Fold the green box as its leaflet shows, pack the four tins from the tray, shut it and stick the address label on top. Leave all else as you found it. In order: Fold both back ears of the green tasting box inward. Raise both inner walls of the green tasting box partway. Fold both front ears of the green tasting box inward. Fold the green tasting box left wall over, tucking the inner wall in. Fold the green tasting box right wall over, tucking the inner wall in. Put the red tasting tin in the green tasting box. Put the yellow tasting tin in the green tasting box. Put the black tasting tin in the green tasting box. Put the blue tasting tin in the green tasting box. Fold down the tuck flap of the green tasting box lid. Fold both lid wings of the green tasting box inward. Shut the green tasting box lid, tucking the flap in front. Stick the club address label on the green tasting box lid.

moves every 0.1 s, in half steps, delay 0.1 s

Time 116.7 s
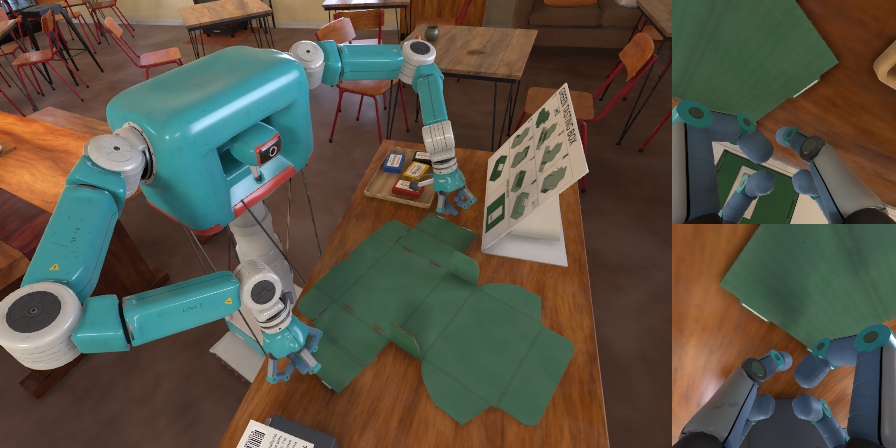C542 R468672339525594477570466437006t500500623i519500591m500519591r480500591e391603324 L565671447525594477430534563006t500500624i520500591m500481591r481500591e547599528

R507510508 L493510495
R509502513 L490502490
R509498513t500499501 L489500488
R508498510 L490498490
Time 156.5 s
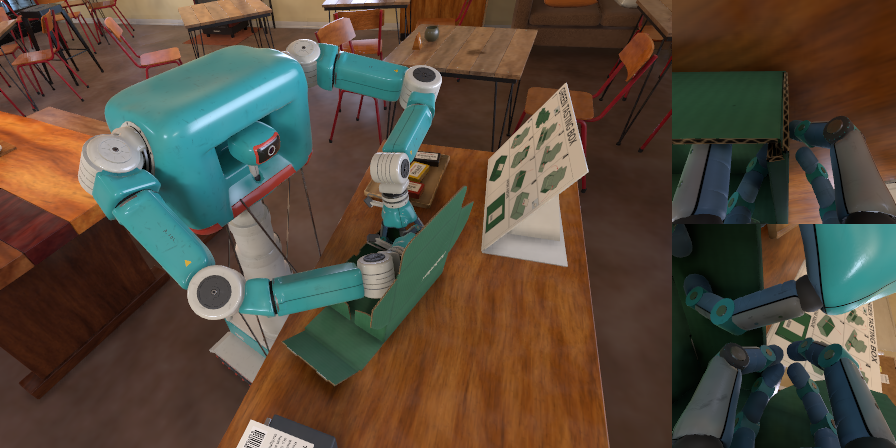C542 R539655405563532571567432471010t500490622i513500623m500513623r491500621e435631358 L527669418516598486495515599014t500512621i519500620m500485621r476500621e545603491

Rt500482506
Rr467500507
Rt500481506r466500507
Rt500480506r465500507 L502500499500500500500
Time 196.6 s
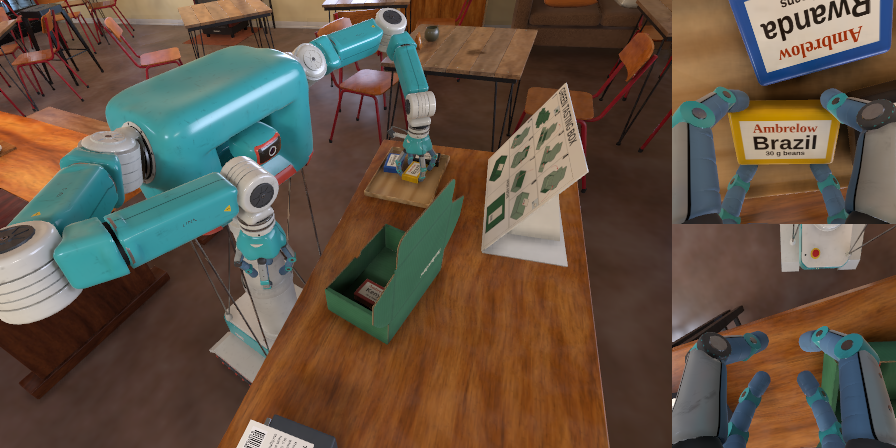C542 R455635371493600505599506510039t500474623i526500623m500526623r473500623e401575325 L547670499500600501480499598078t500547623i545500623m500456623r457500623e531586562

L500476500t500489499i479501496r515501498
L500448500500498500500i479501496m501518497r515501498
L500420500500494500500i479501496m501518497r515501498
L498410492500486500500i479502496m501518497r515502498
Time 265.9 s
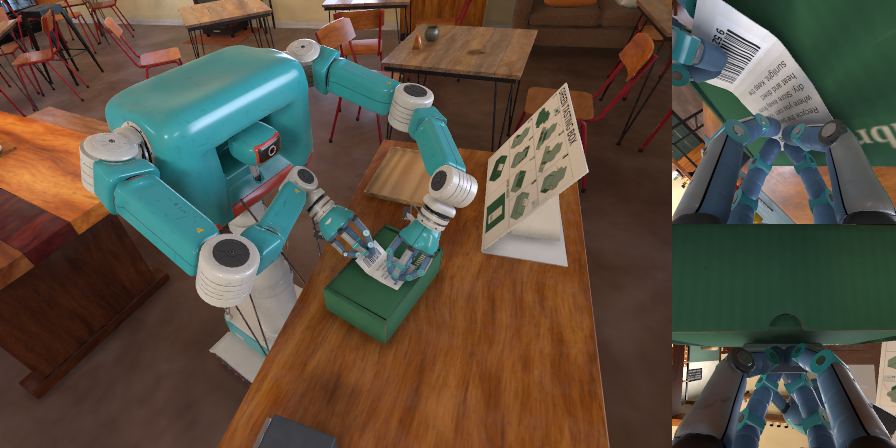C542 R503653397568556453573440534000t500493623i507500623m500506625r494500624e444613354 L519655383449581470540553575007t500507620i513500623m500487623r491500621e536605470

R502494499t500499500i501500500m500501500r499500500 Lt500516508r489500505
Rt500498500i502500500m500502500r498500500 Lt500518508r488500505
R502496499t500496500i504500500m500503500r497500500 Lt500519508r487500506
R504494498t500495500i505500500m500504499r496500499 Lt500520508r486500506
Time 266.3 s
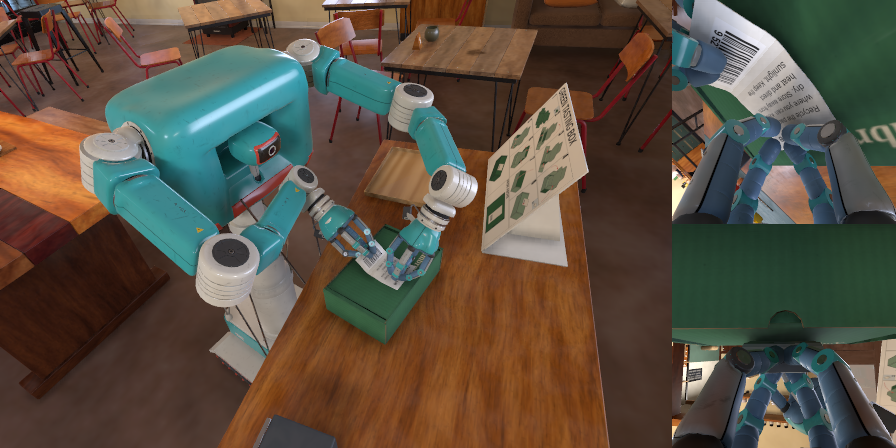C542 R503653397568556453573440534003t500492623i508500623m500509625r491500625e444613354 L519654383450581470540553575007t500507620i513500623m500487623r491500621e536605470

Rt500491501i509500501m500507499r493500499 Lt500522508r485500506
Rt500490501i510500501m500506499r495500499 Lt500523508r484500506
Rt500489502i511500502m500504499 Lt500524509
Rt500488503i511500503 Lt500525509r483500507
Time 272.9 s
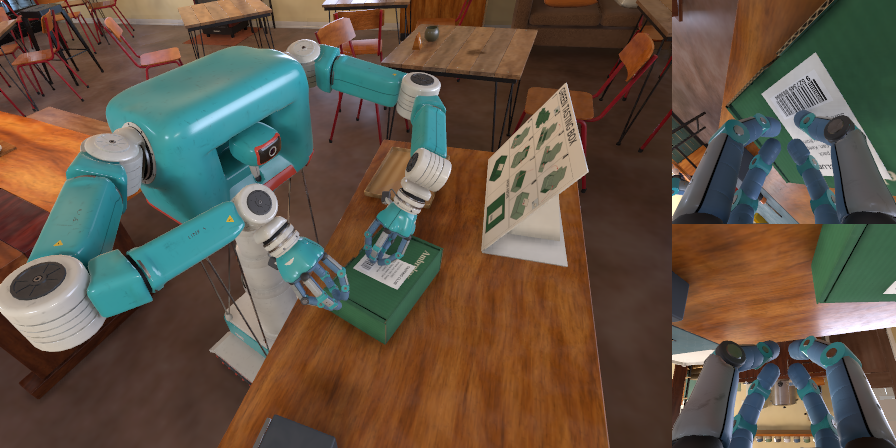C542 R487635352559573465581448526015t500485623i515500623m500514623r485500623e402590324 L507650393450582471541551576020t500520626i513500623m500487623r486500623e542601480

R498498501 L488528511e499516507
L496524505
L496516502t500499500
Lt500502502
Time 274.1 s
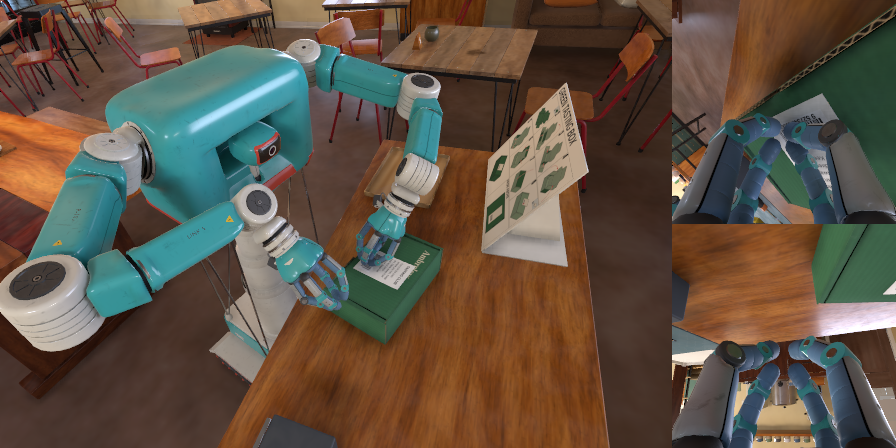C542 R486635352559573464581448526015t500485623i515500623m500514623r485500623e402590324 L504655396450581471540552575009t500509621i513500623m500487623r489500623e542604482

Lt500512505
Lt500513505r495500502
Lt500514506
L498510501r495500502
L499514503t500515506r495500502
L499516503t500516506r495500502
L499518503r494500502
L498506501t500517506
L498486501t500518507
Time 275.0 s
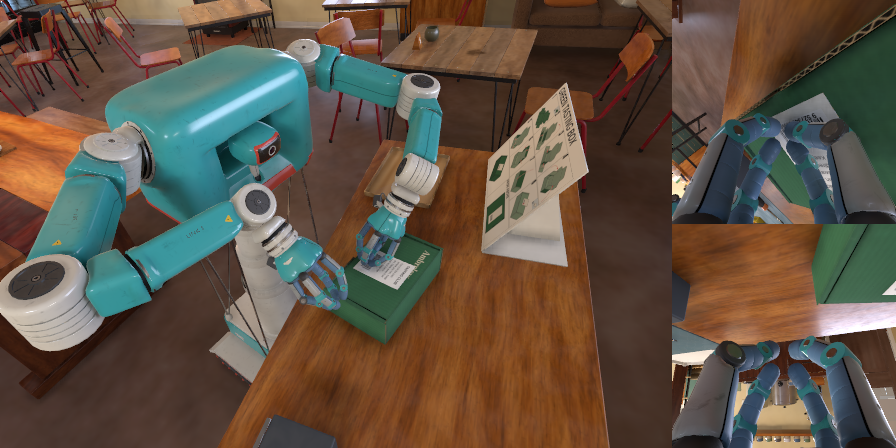C542 R486635353559573464581447526015t500485623i515500623m500514623r485500623e401590324 L504655395450581471540552575010t500510621i513500623m500487623r488500623e542604482

L504456507
L513428516t500514504r501500500
L534430532t500497499r503500499
L558454555t500488496r504500499e524472560
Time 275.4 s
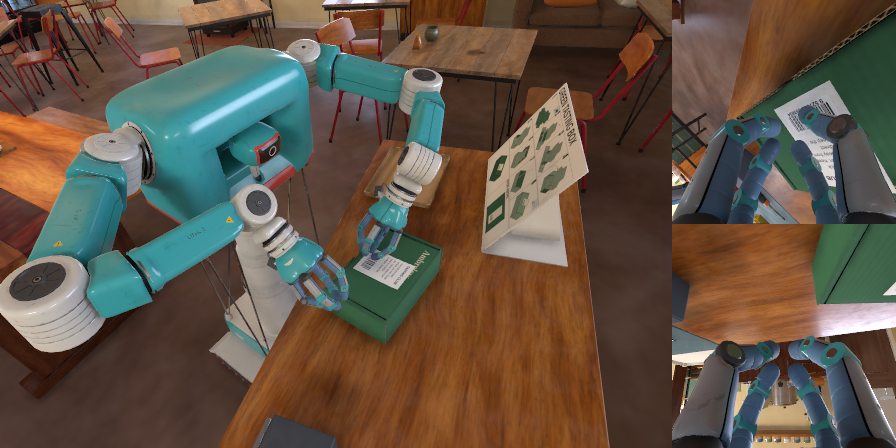C542 R486635353558573465581448526015t500485623i515500623m500514623r485500623e402590324 L505646397450582471540552576027t500527628i513500623m500487623r483500625e543600483

L572472568t500487496e524480572
L575474570e518486574
L574474571e514488570
L574474571e510486568
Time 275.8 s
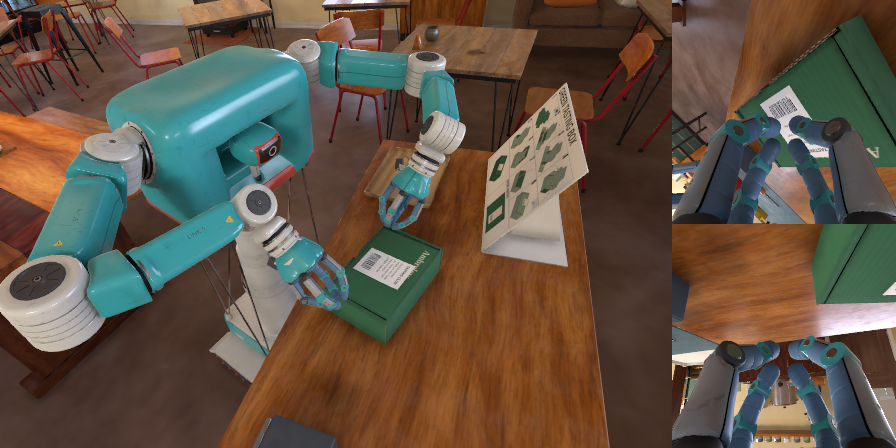C542 R486635353558573464581448526015t500485623i515500623m500514623r485500623e401590324 L520639410450581471540552575014t500515624i513500623m500487623r486500624e548595498

L574476571e506484565
L575476570
L550482550
L520490519
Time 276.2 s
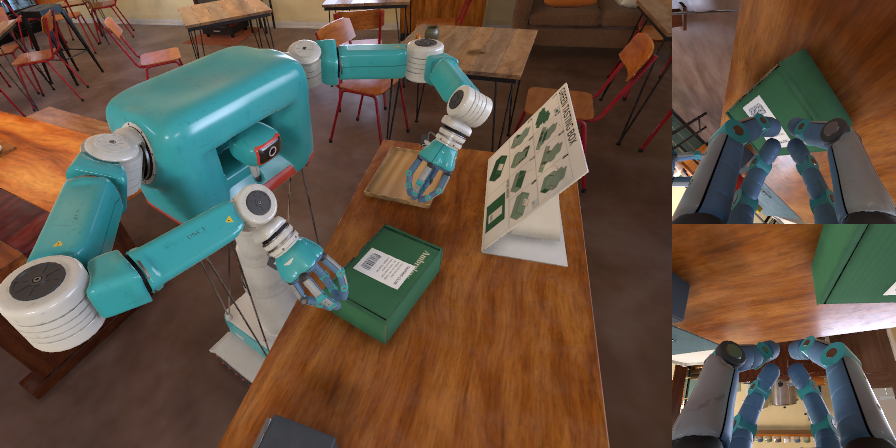C542 R486635353558573465581448526015t500485623i515500623m500514623r485500623e402590324 L536634426450581471540552575013t500514624i513500623m500487623r487500624e550591512

L501496502
hold
Rt500499500i501500500m500502500r498500500 Lt500501500i501500500m500499500r499500500
R496488502t500490500i510500500m500510500r490500500 L495490503t500509500i510500500m500490500r490500500
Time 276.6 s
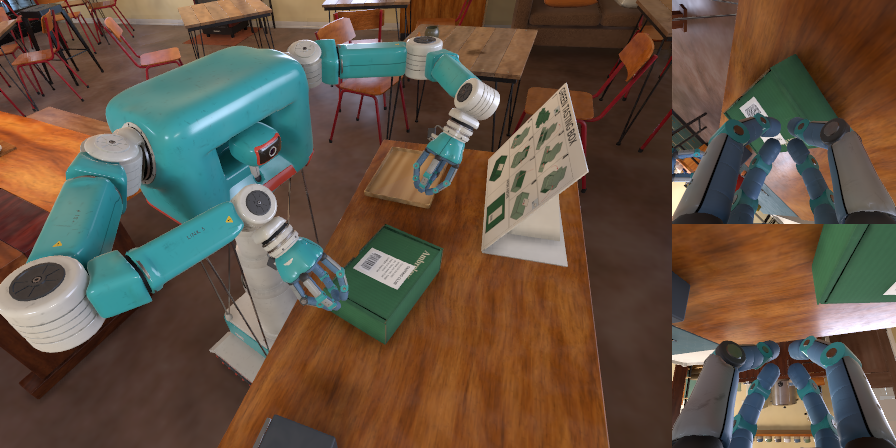C542 R486635352558573464581448526015t500485623i515500623m500514623r485500623e401590324 L539632428450581471541552575013t500514624i513500623m500487623r487500624e550591514

R491476505t500482500i518500500m500518500r482500500 L491478505t500518500i518500500m500482500r482500500
R489470509m500516500 L490468508t500517500i518500500m500482500r482500500
R489468509m500511500 L490468508
R490468508 L490468508
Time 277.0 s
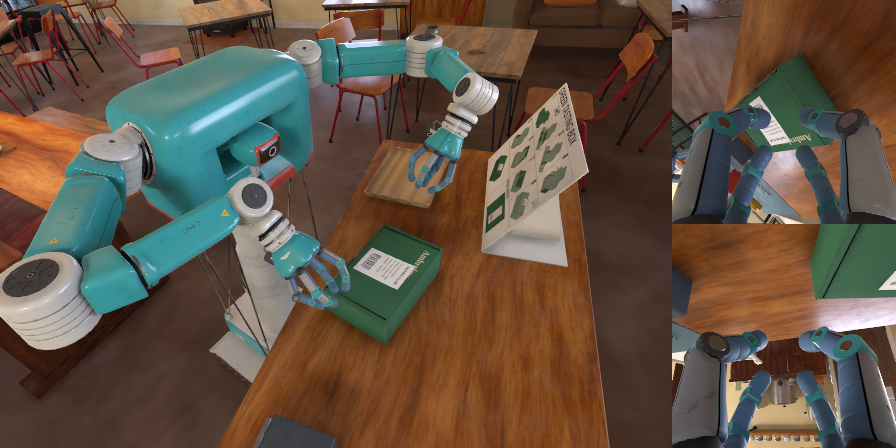C542 R485631353559573464581447526044t500470623i528500623m500528623r472500623e401587324 L537629429450581471541552575042t500529624i527500623m500473623r473500624e550589515

R490470508 L490470508
R489470509 L490470508
R490470508 L489468509
R494478506 L492476507
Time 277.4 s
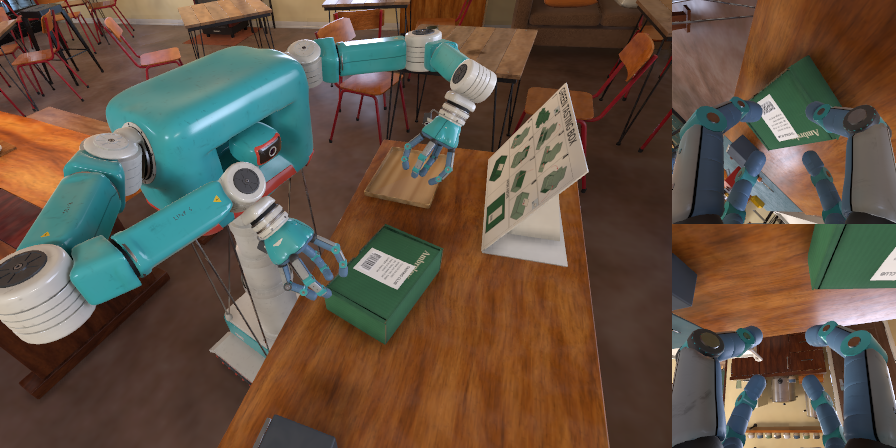C542 R483625355558573464581448526052t500467623i533500623m500533623r467500623e400584324 L536623431450582471541552576053t500533624i533500623m500467623r467500624e549587516

R496488505
hold
L498498501
hold
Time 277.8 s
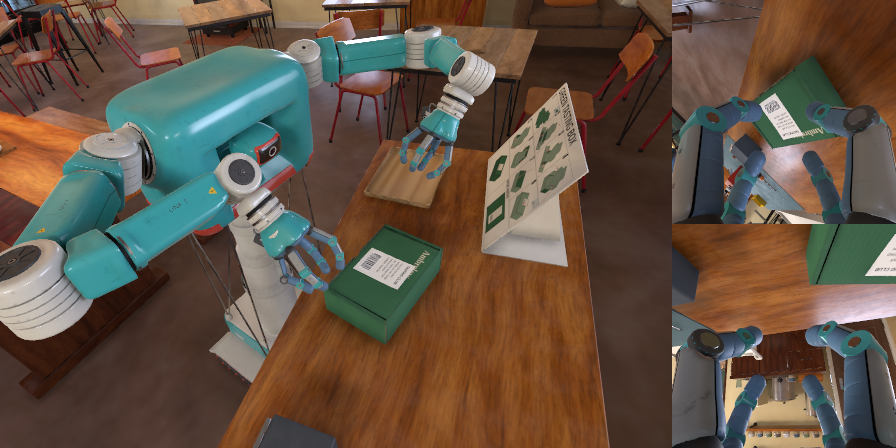C542 R482622356558573464581448526052t500467623i533500623m500533623r467500623e400582324 L535620431450582471541552575053t500533624i533500623m500467623r467500624e549585517

hold
hold
hold
hold
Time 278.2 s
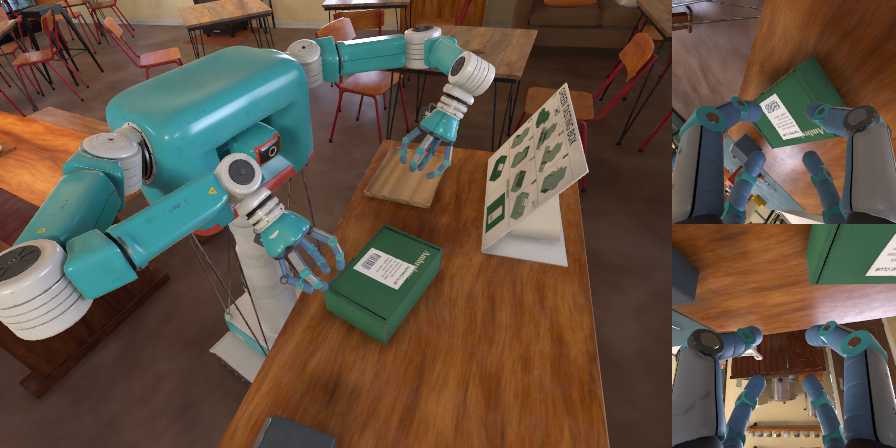C542 R482622356558573464581448526052t500467623i533500623m500533623r467500623e400582324 L535620431450582471541552575053t500533624i533500623m500467623r467500624e549585517

hold
hold
hold
hold
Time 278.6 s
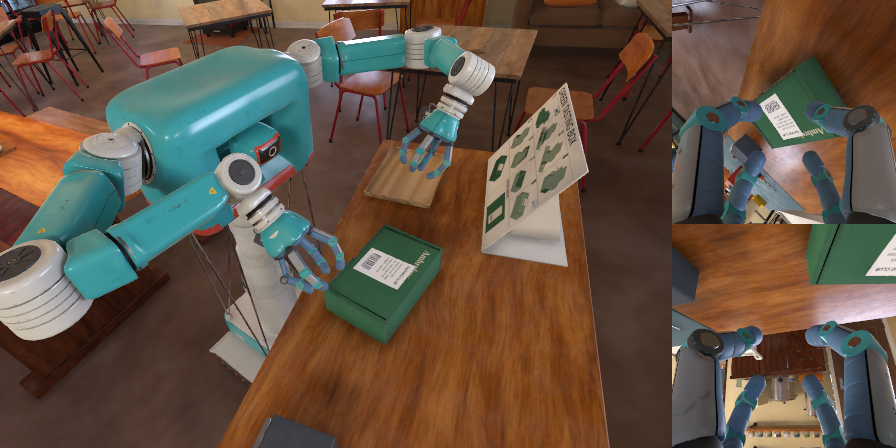C542 R482622356558573464581448526052t500467623i533500623m500533623r467500623e400582324 L535620431450582471541552575053t500533624i533500623m500467623r467500624e549585517

done
